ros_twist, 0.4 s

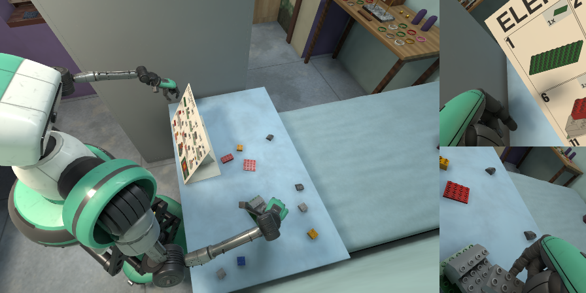R 317 -525 834, -1 2 -100, 100 -8 -1, 15, tips 14 25 124, 15 66 125, 7 45 63, -10 43 56, -22 42 51. L 606 200 868, 0 0 -100, -88 47 0, 14, tips 15 -27 124, 15 -67 125, 7 -43 74, -10 -40 66, -21 -39 60. Base. Camera 39 -489 1697, 44 30 -85, 53 -85 -3

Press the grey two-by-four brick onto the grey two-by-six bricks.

right_twist: {linear: {x: -0.020, y: -0.052, z: -0.051}, angular: {x: -0.01, y: 0.00, z: -0.66}}
right_gripper: {position: 0.000}
right_thumb: {thumb_x: 0.000, thumb_y: 0.000, thumb_z: 0.000}
right_index: {index_x: 0.000, index_y: 0.000, index_z: 0.000}
right_middle: {middle_x: 0.000, middle_y: 0.000, middle_z: 0.000}
right_ring: {ring_x: 0.000, ring_y: 0.000, ring_z: 0.000}
right_little: {little_x: 0.000, little_y: 0.000, little_z: 0.000}
left_twist: {linear: {x: 0.000, y: 0.000, z: 0.000}, angular: {x: 0.00, y: 0.00, z: 0.00}}
left_gripper: {position: 0.014}
left_thumb: {thumb_x: 0.000, thumb_y: 0.000, thumb_z: 0.000}
left_index: {index_x: 0.000, index_y: 0.000, index_z: 0.000}
left_middle: {middle_x: 0.000, middle_y: 0.000, middle_z: 0.000}
left_ring: {ring_x: 0.000, ring_y: 0.000, ring_z: 0.000}
left_little: {little_x: 0.000, little_y: 0.000, little_z: 0.000}
cmd_vel: {linear: {x: 0.000, y: 0.000}, angular: {z: 0.000}}
